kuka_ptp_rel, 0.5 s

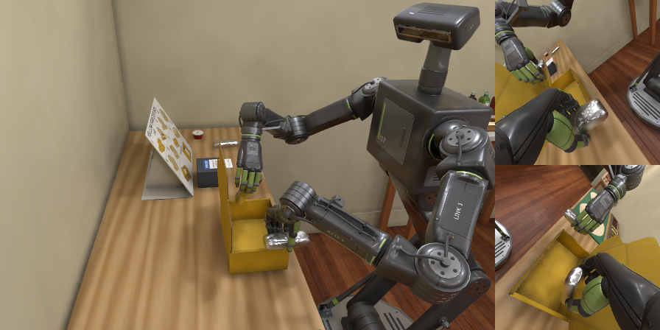R joints 53 24 -40 96 68 -92 -41, 496 -80 978, 15 -12 -98, 4 99 -12, 43, tips 15 15 124, 21 72 125, 4 73 125, -13 71 121, -27 69 110. L joints 53 48 -55 104 93 -73 -45, 427 139 935, 0 -1 -100, 0 100 -1, 44, tips 15 -14 124, 21 -73 125, 4 -72 125, -13 -72 121, -27 -69 109. Torso joints 453. Base. Camera 657 888 1565, -14 -87 -47, -99 14 2

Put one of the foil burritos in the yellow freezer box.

R: PTP_REL {A1 -1.53, A2 -7.39, A3 -5.58, A4 -6.55, A5 -6.68, A6 6.35, A7 0.15}
R: GRIP(27.8)
L: PTP_REL {A1 0.01, A2 0.00, A3 -0.01, A4 0.05, A5 -0.02, A6 0.00, A7 0.05}
L: GRIP(28.7)
L: SET_thumb({thumb_x -0.8, thumb_y -1.0, thumb_z 0.1})
L: SET_ring({ring_x 0.9, ring_y -1.3, ring_z 0.3})
